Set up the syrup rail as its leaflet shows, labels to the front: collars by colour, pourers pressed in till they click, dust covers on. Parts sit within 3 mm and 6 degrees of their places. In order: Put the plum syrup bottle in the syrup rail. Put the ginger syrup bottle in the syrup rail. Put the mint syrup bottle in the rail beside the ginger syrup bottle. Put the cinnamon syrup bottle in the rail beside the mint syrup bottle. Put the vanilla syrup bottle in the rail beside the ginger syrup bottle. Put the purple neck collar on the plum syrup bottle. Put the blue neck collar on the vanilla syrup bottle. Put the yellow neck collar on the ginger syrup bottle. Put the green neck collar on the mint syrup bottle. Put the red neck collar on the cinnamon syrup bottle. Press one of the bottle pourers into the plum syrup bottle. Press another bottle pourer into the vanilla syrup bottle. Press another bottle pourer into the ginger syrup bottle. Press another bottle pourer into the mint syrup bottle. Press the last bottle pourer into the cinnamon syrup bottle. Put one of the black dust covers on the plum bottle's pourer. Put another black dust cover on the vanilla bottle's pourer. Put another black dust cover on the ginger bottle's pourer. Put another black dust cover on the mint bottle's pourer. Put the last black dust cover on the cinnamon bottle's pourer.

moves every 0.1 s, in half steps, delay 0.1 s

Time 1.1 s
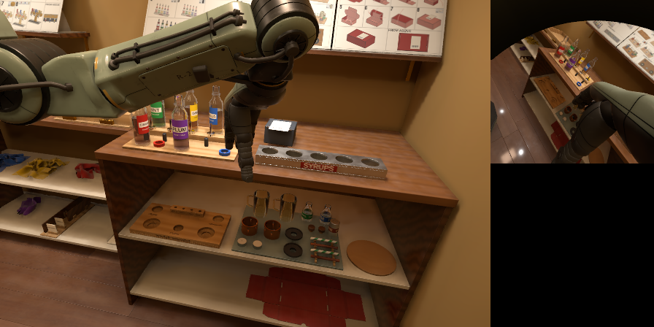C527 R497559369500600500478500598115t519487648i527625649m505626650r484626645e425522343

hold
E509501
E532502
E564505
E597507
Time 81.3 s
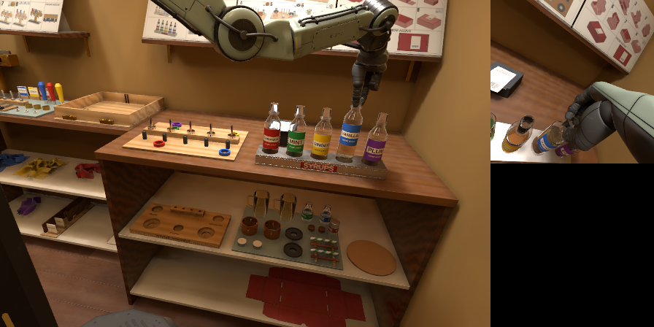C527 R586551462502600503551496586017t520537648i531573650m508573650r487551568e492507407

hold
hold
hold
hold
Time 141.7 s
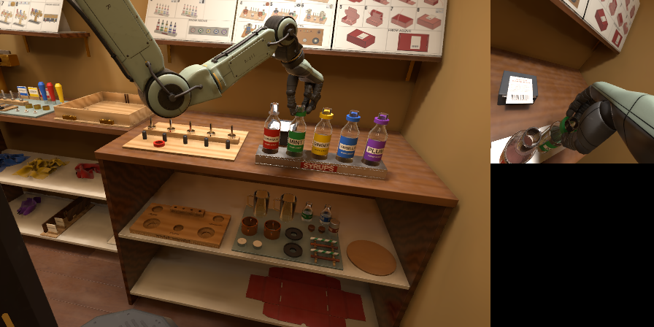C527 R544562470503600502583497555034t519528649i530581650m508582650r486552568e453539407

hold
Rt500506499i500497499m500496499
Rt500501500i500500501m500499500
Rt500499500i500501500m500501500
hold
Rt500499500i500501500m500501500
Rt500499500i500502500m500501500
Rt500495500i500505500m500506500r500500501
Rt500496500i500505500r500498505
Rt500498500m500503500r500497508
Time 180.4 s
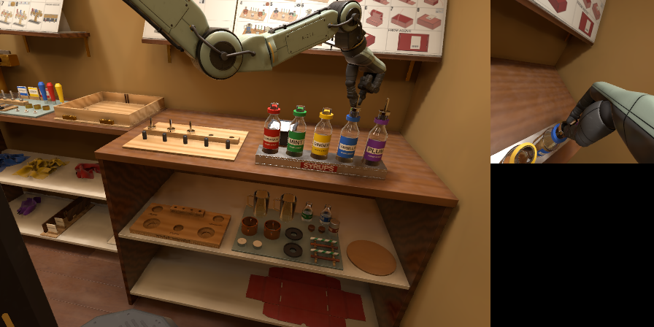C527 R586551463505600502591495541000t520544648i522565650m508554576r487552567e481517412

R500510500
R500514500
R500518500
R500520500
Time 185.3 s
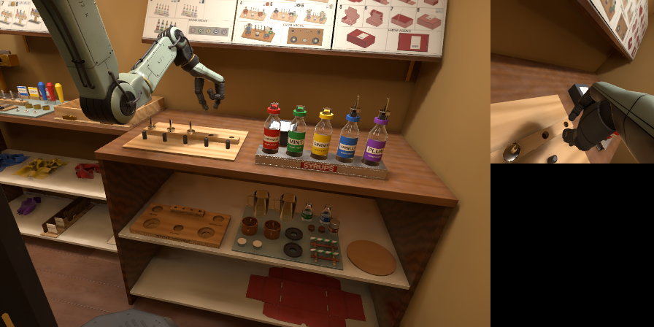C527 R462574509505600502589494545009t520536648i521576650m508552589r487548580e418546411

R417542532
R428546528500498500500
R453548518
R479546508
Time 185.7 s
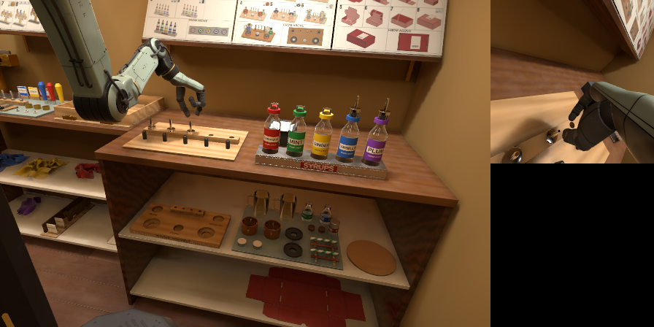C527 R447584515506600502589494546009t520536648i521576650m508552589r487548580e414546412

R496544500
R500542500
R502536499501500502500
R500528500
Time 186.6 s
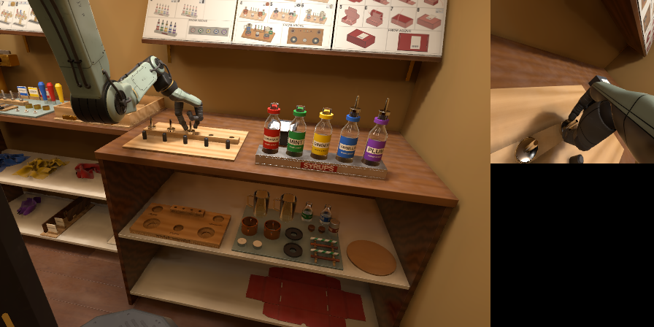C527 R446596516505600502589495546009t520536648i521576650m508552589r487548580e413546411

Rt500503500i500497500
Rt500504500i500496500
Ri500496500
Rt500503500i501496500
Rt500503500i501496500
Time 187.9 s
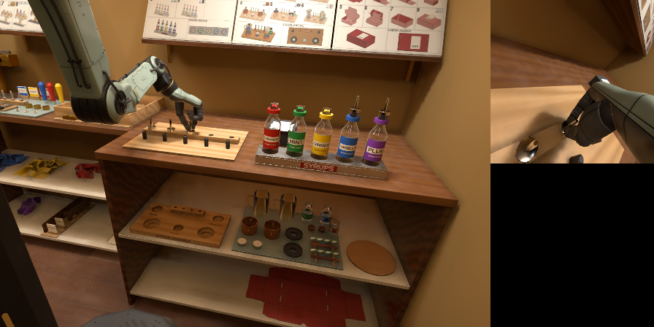C527 R446596516505600502589495546000t519544648i522566649m508553586r487548576e413546411

Rt502512496m500500496r500500497
Ri502488496m500500496r500500497
Rm500500496r500501497
hold
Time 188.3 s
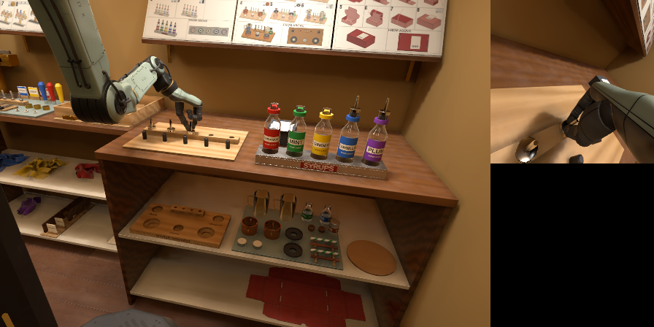C527 R446596516505600502589495546000t519545648i522566650m508553581r487549572e413546411

R500488500m500500496r500501497
R500474500
R500462500m500501497r500501497
R502454499
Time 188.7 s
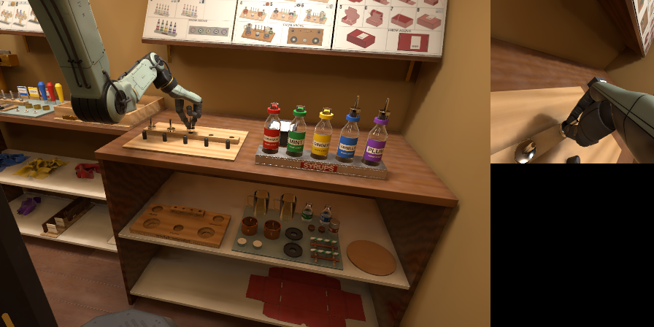C527 R446591516505600503589495546000t519545648i522566650m508553577r487550569e414546411

R505436497
R513420495t502513496r500502499
R526412489m500500499
R539412484
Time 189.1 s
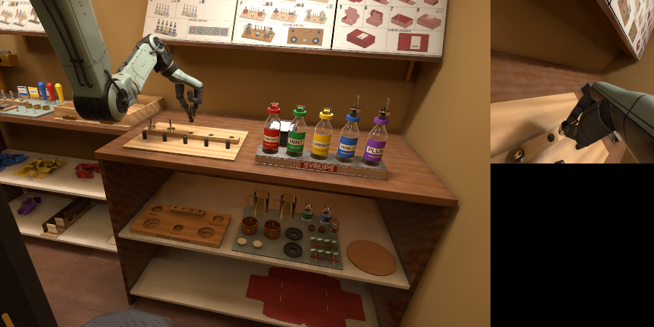C527 R449574514505600503589494546000t519545648i522566650m508554576r487552567e415546413

R557420478t502512496
R568432474
R577446469
R584456465
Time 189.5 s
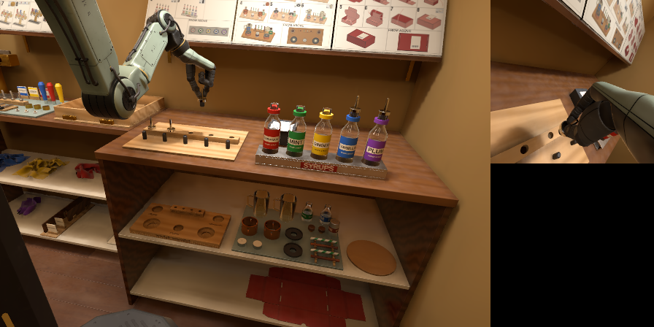C527 R464559508504600503589495546000t519545648i522566650m508554576r487552567e419545416

R589466462
R592474463
R593480462500498500500
R593484462
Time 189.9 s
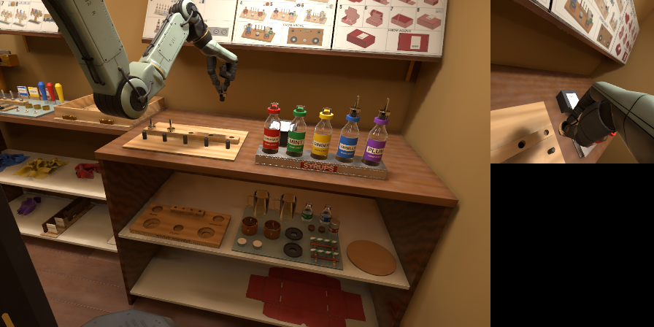C527 R484552500504600503588495547000t519545648i522566650m508554576r487552567e427544415

R593484462
R593484462
R591484461
R591484461
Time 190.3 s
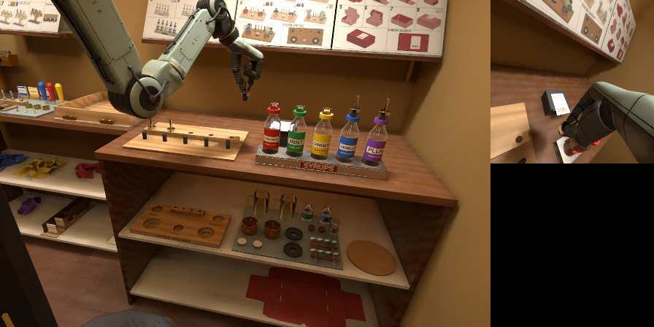C527 R505549491504600503588496547000t519545648i522566650m508554576r487552567e436542415

R593484462
R593484462
R593484462
R593484462
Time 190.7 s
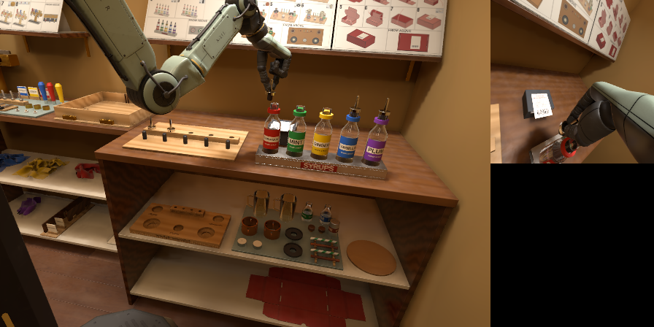C527 R526546483504600503588496547000t519545648i522566650m508554576r487552567e447538415

R592484460t503512496
R591484461
R593488462
R593490462501498497500
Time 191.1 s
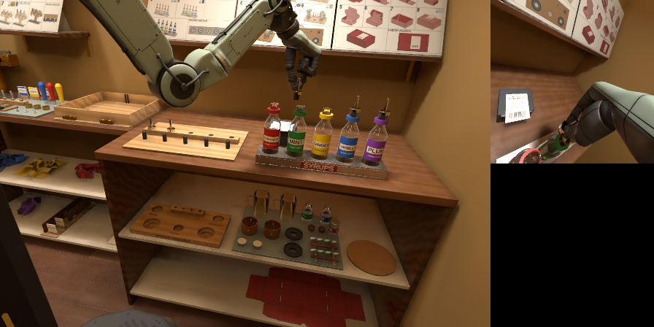C527 R547543474504600502588496547000t520545648i522566650m508554576r487552567e460533414

R587496463
R578502466
R554508478
R528514488
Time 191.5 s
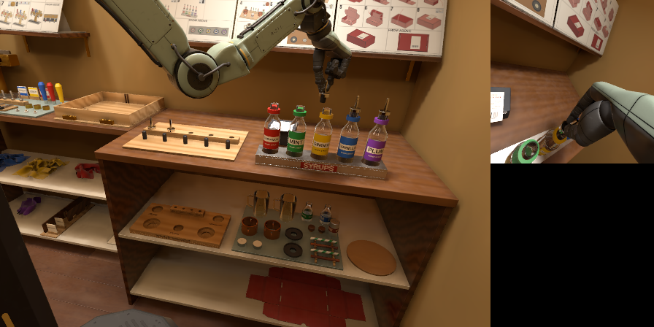C527 R563543467504600503588495548000t520545648i522566650m508554576r487552567e469527412

R510512497
R500504500
R498500501
hold
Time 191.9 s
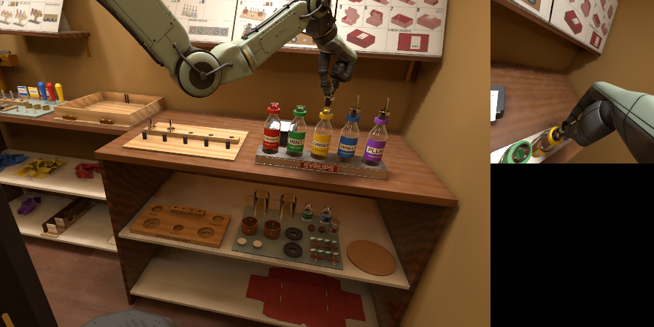C527 R565544466505600503588495548000t520545648i522566650m508554576r487552567e470527411

hold
R500502500
R500506500
R500508500
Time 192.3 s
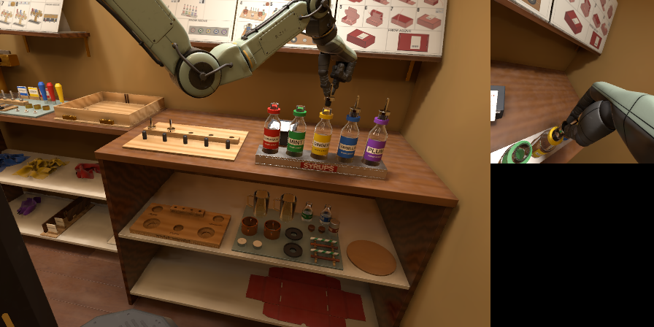C527 R565545466505600503588494548000t520545648i522566650m508554576r487552567e469527411

R500508500
R500510500
R500510500
R500510500
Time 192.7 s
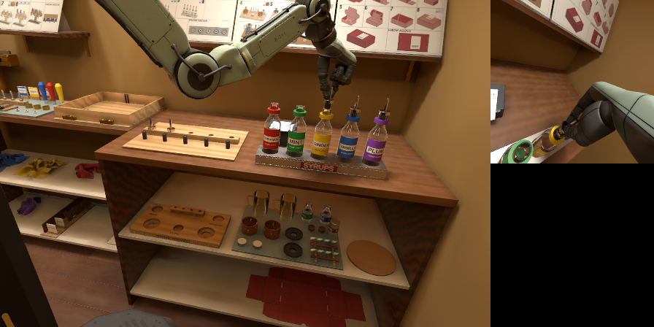C527 R565547466505600503588495548000t520545648i522566650m508554576r487552567e469528411

R500510500
R500510500
R500508500
R498510501
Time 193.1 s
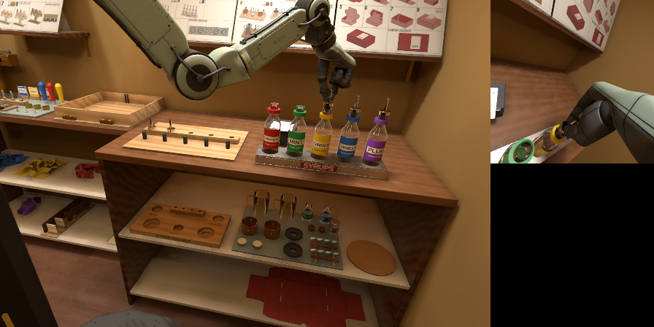C527 R565549466505600503588494548000t520545648i522566650m508554576r487552567e468529411

R497510499
R499510498
R500510500
R500510500
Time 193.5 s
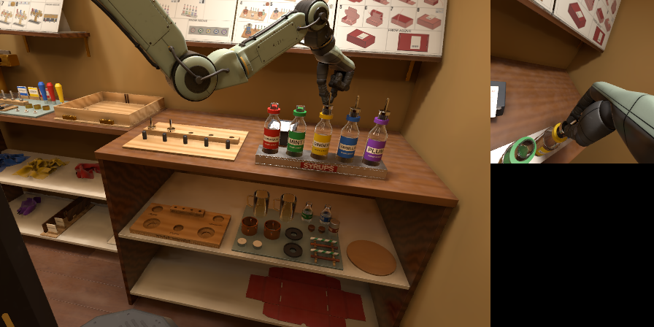C527 R565552466505600503588494548000t520545648i522566650m508554576r487552567e467529410

R500510500
R500514500
R500518500
R500520500
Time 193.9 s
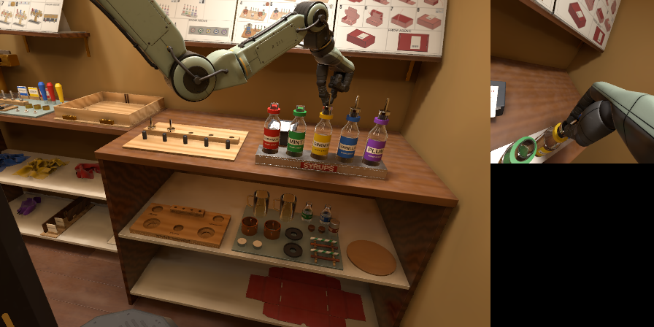C527 R565552466505600503588494548000t520545648i522566650m508554576r487552567e467530410

hold
hold
R503512501t502507498i501493497
R503506501t500501500i500499500
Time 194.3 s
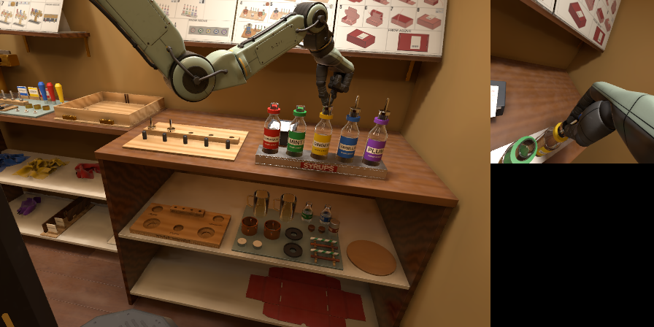C527 R565552466505600503588494548000t520545648i522566650m508554576r487552567e467530410

R500500500t500499500i500501500
R500498500
R500498500t500499500i500501500
hold
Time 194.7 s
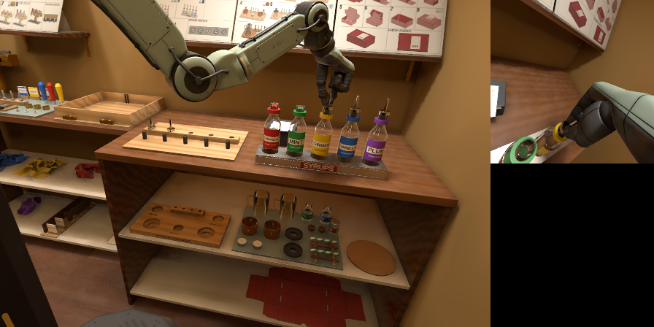C527 R565552466505600503588495548000t519543648i522568650m508554576r487552567e467529410

Rt500496500i499504500
Rt500493500i499508500m500500502r500498505
Rt500493500i499507500m500499509r500499506
Rt500497500m500499506r500499506
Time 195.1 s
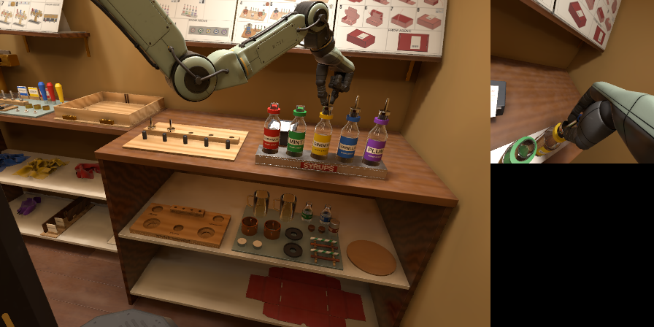C527 R565552466505600503588494548008t519537648i521575650m508553579r487551571e467529410

R500496500m500497506r500499506
R500484500t500500501m500498505r500498505
R500472500r500498505
R500462500
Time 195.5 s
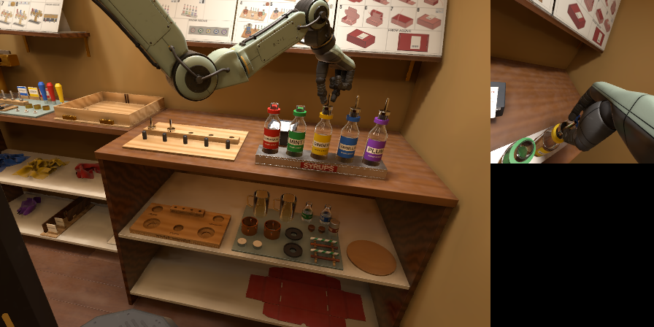C527 R565549466505600503588494548008t519536649i521576650m508550586r487549578e468529411

R494458501m499501502
R471466510
R448480521m500501502
R427500529m500501502
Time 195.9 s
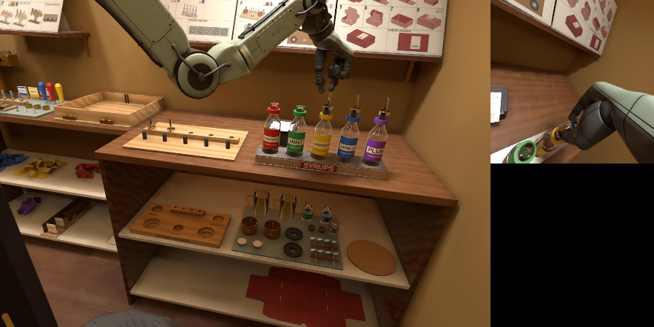C527 R561542468505600503588494548009t519536649i521576650m508551588r487548580e468528412

R411514534498498501500
R406522537
R406526537
R407530536
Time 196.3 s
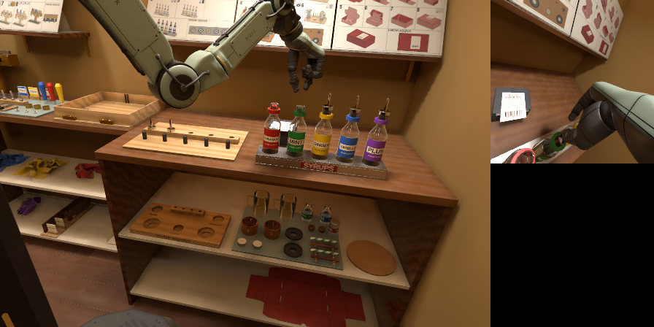C527 R539546476505600503587494548009t519536649i521576650m508552590r487548580e453536413

R409530535499498503500
R409530535
R407530536500498500500
R407530536500498500500
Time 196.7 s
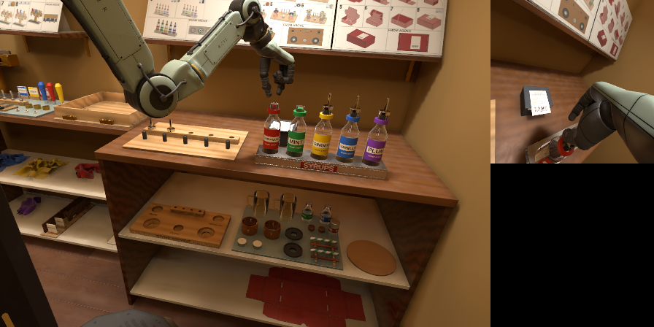C527 R518552484505600503587494549009t519536649i521576650m508552590r487548580e440542411

R409530535
R409530535501498502500
R409530535
R409530535499498503500
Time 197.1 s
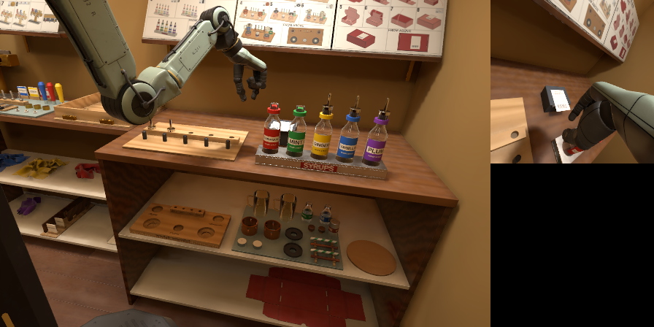C527 R498559492505600503586494550009t519536649i521576650m508552590r487548580e429545409

R407530536
R407530536500498500500
R409530535
R409528535501498502500
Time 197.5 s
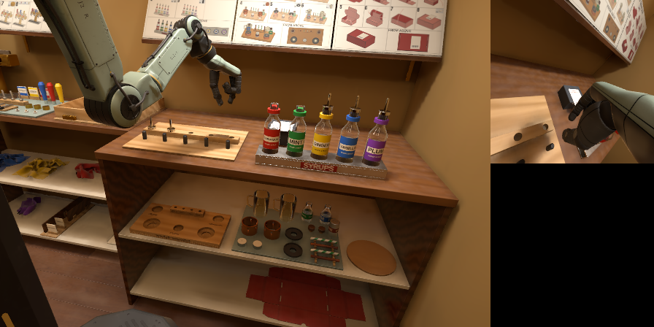C527 R477566500505600503586494551009t519536649i521576650m508552590r487548580e422547407

R409528535
R409530535
R409530535498498501500
R409530535
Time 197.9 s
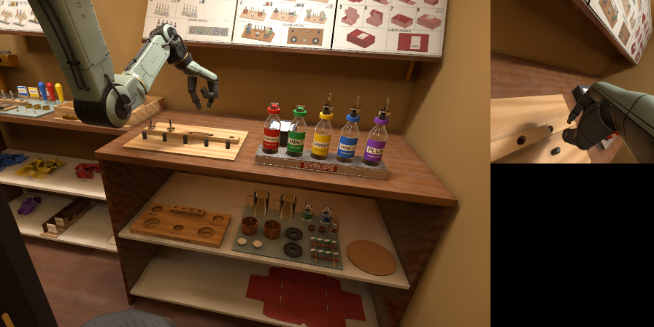C527 R456572508505600502585494552009t519536649i521576650m508552590r487548580e416547408

R407530536501498502500
R409532535
R411532534501498502500
R417532532
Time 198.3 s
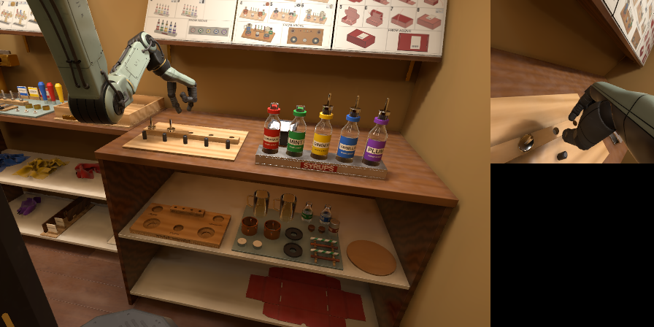C527 R436579515505600503585494553009t519536649i521576650m508552590r487548580e411546411

R430534527
R456536516501498502500
R481540507
R496542500
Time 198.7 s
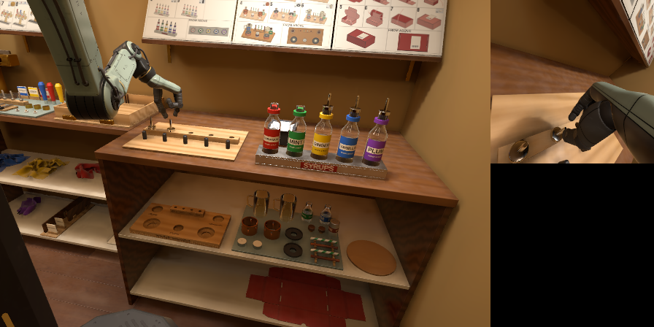C527 R425586520505600503584494553009t519536649i521576650m508552590r487548580e409545414

R502540499
R502534499
R500526500
R500514500
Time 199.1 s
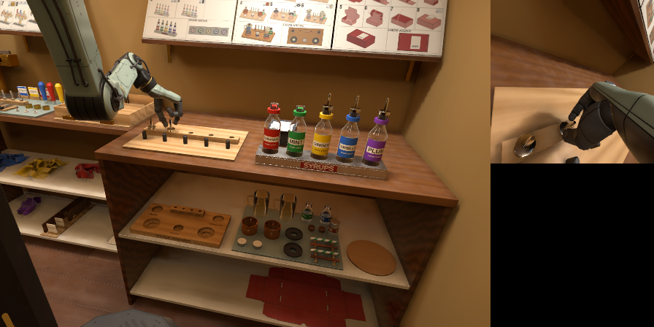C527 R425595520504600503584495554009t519536649i521576650m508552590r487548580e409546413

hold
hold
hold
Rt500503500i499499500
Rt500506500i500496500
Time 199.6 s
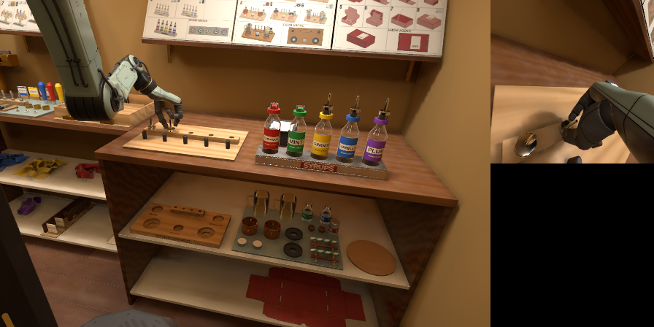C527 R425596519504600503584495554009t519536649i521576650m508552590r487548580e409546412

Rt500506500
Rt500506500i501495500
Rt500506499i500495500
Rt500506499i500495500
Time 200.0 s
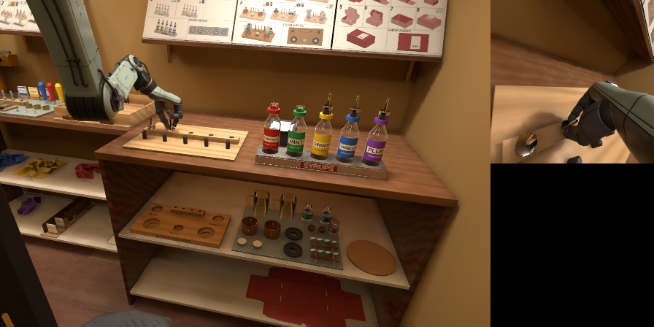C527 R425596519504600503584495554000t519543649i521571650m508552590r487548580e409546412

Rt500503500i500495500
Rt501503499i501497499m500500499
Rt501508497i501492497m500500497r500501497
Rt501514495i502487495m500499496r500500496
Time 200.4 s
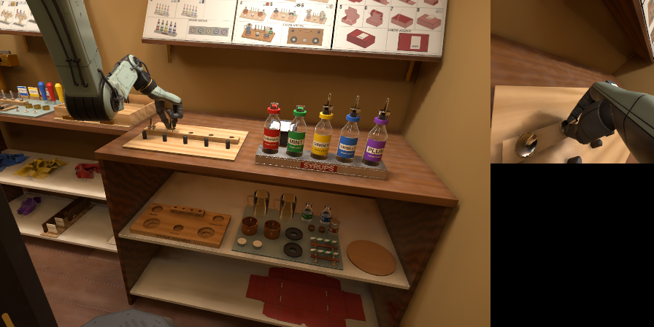C527 R425596519504600503584495554000t520545649i522569650m508552589r487549579e409546412

Ri502487495m500500496
Rt501514495i502487495m500500496r500500497
Rm500500496r500500497
Rm500500496r500500497
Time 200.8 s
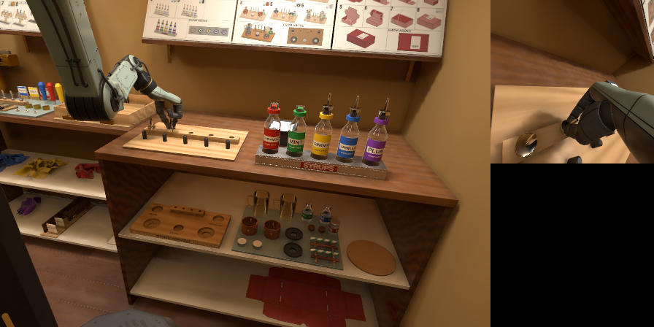C527 R425596519504600503584495554000t519546648i522568650m508552583r487549574e409546412

Rt502513496m500500496r500501497
R500496500m500500496r500501497
R500484500
R500472500m500501497r500501497
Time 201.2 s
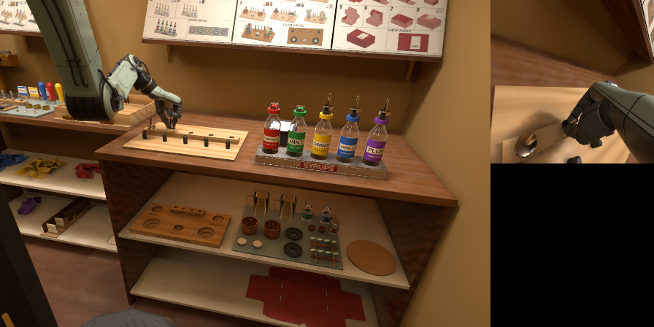C527 R425594519504600503584495554000t519546648i522568650m508552579r487550571e409546412

R502460499
R508448498
R528440488m500501498r500502498
R551436480
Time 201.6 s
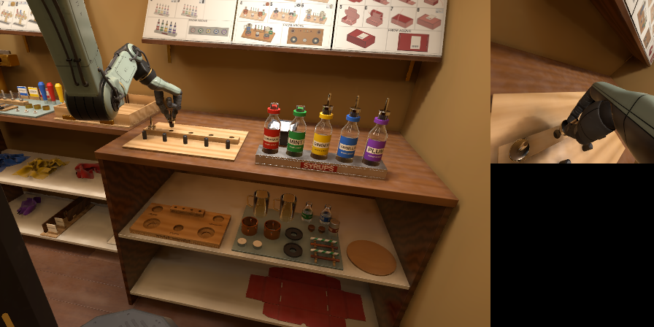C527 R427585519504600504584495554000t519546648i522568650m508553577r487550568e409546413

R569440471
R580446467
R587454463
R589458462
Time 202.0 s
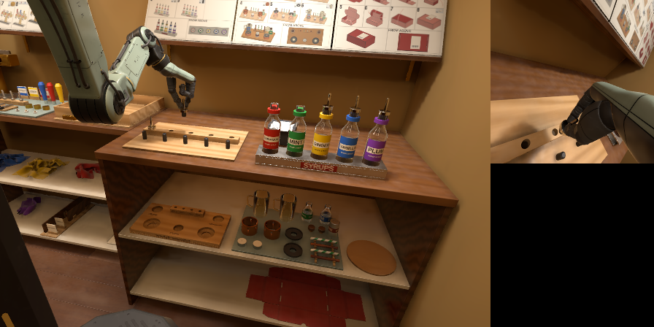C527 R445571511504600504584495554000t519546648i522568650m508554575r487552567e414547409

R590462464499498498500
R590466464
R592468463
R593466462
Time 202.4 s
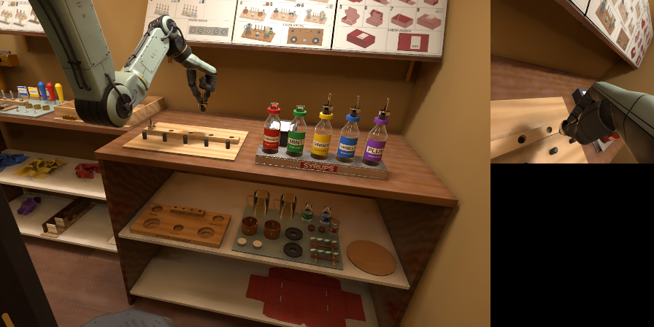C527 R465563503504600503584495555000t519546648i522568650m508554575r487552567e419547407

R592466463
R592466463
R592466463
R592466463
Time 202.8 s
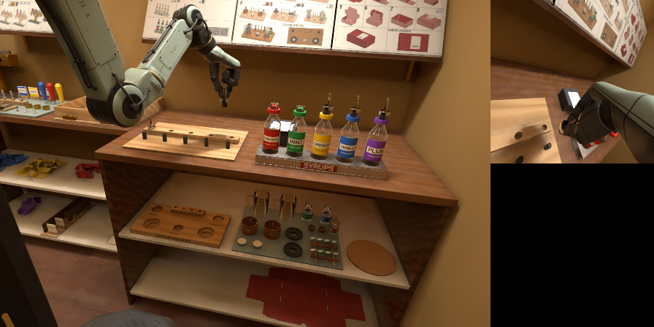C527 R486555494504600503584495555000t519546648i522568650m508554575r487552567e426546409

R592466463
R591468461
R591468461
R592466463
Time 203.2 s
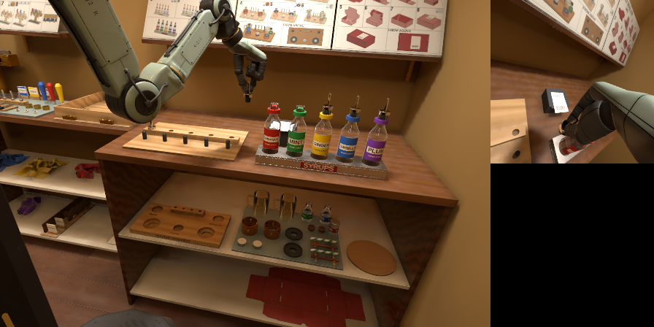C527 R507548486504600503584495555000t519546648i522568650m508554575r487552567e436543411

R592466463
R593470462
R593474462500498500500
R593480462
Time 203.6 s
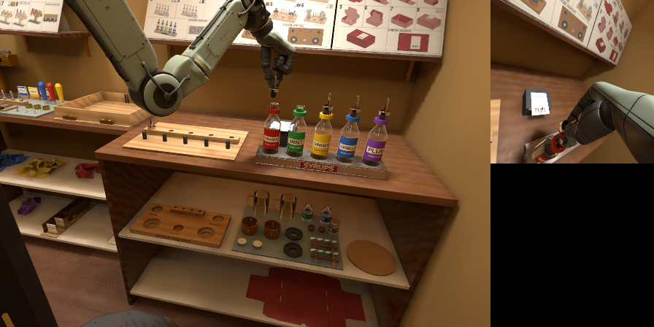C527 R527542477504600503583495555000t519546648i522568650m508554575r487552567e450538413

R587494463
R574508468
R546518480
R519520493
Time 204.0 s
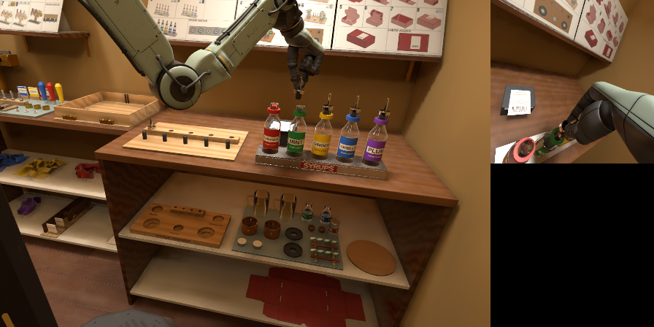C527 R544543470503600503583496555000t519546648i522568650m508554575r487552567e459535411

R503514501
R498506501
hold
hold
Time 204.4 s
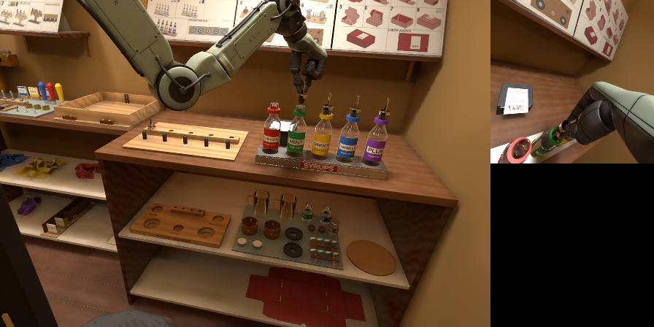C527 R544545470504600503583495555000t519546648i522568650m508554575r487552567e458535410

hold
R500502500
R499504498
R499508498
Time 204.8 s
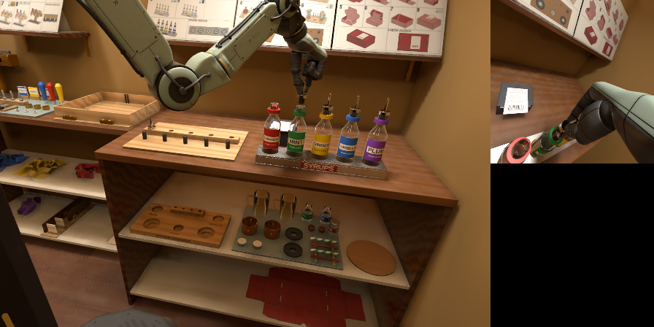C527 R544545470504600503583495555000t519546648i522568650m508554575r487552567e457535410

R500510500
R500510500
R500510500
R500510500t503513496
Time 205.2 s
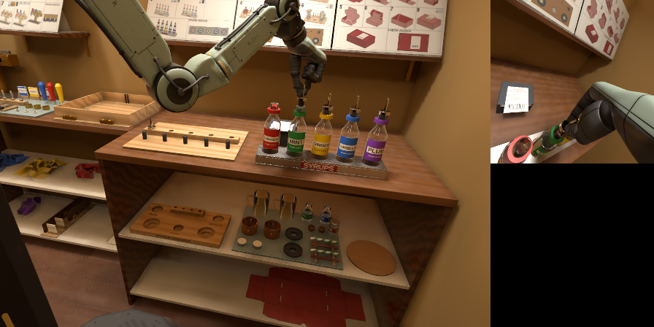C527 R544547470504600503583495555000t519546648i522568650m508554575r487552567e457536410

R500510500
R499510498
R499510498
R500510500
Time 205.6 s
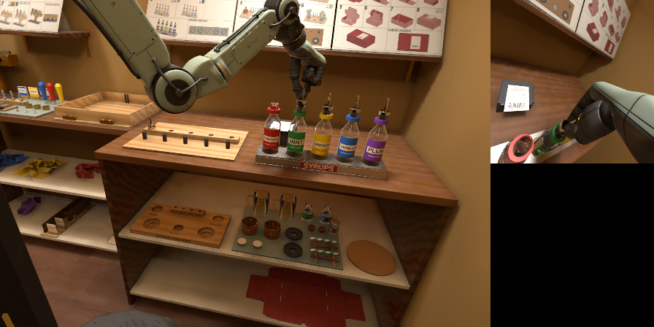C527 R544550470504600503583495555000t520546648i522568650m508554575r487552567e456537409

R500510500
R500510500
R500508500
R500508500
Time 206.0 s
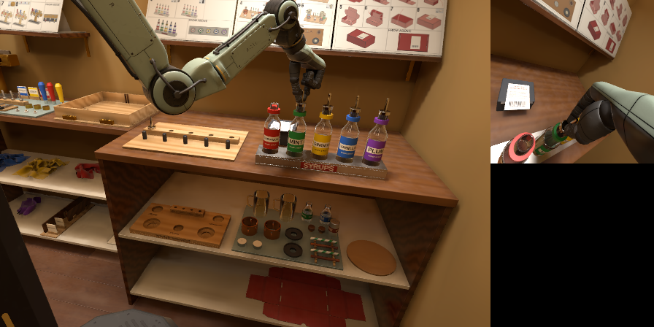C527 R544552470504600503583495555000t520546648i522568650m508554575r487552567e455537409

R500510500
R500514500
R500518500
R501520502
